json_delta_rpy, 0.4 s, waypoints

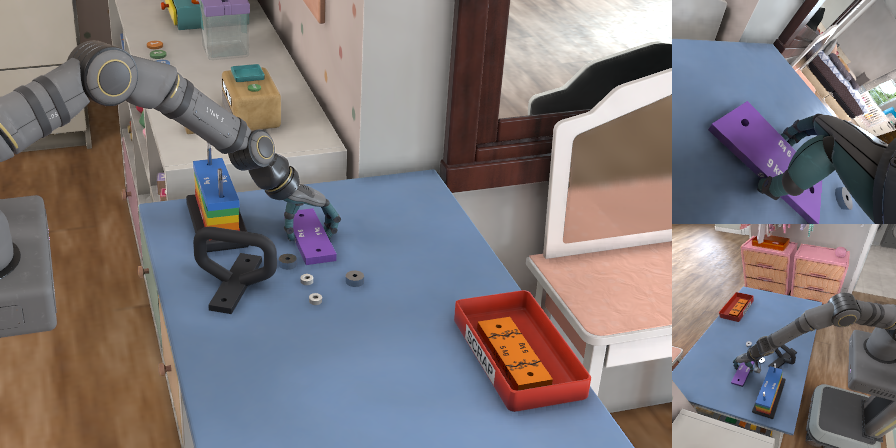R 631 184 13, 0 0 -100, 100 0 0, 54, tips 13 6 104, 20 73 105, 6 73 105. Base. Camera 209 -1489 1081, 23 82 -52, 96 -26 2

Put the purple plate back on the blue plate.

{"arm": {"position": {"x": -0.4, "y": 0.0, "z": 0.0}, "rotation": {"roll": 0.1, "pitch": -0.1, "yaw": -0.7}, "grip": 0.42, "thumb": {"thumb_x": 5.2, "thumb_y": 52.4, "thumb_z": -20.8}, "index": {"index_x": -2.0, "index_y": -28.6, "index_z": -5.4}, "middle": {"middle_x": -1.2, "middle_y": -28.3, "middle_z": -7.8}}, "base": {"forward": -0.1, "left": 0.3, "turn_left": 0.0}}
